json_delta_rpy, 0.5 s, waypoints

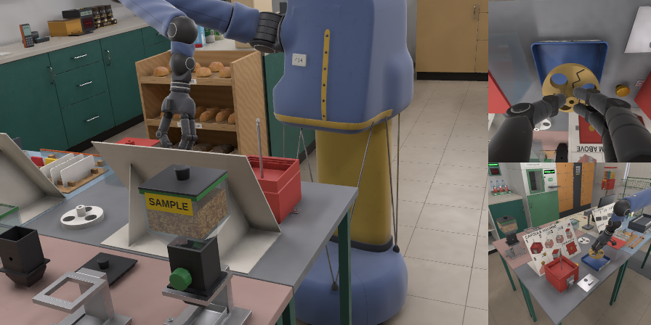R 701 -162 123, 36 5 -93, -12 99 0, 11, tips 0 -17 176, 15 15 178, -15 17 178. Base. Camera 1725 965 654, -71 -60 -36, -61 78 -9

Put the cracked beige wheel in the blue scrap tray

{"arm": {"position": {"x": 1.9, "y": -1.8, "z": -18.8}, "rotation": {"roll": 0.8, "pitch": 2.2, "yaw": 0.1}, "grip": 0.00, "thumb": {"thumb_x": 0.0, "thumb_y": 10.8, "thumb_z": -4.0}, "index": {"index_x": 0.0, "index_y": -8.1, "index_z": -3.1}, "middle": {"middle_x": 0.0, "middle_y": -9.3, "middle_z": -3.4}}}
